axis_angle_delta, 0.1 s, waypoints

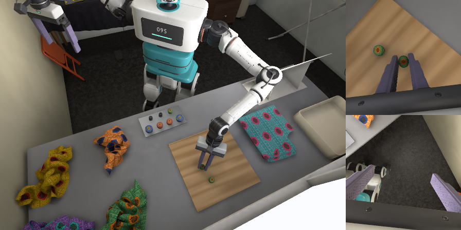R 385 -356 424, 0 0 -100, 0 -100 0, 128. L 555 374 56, 41 1 -91, 3 -100 0, 23. Base. Camera 858 283 954, -50 -14 -85, -34 94 5

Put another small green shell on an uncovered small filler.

right position: 0.0 0.0 0.0
left position: -1.3 -1.8 1.5; rotation: 0.05 0.91 0.41 0.2; gripper: 2.3
base: 0.0 0.0 0.0
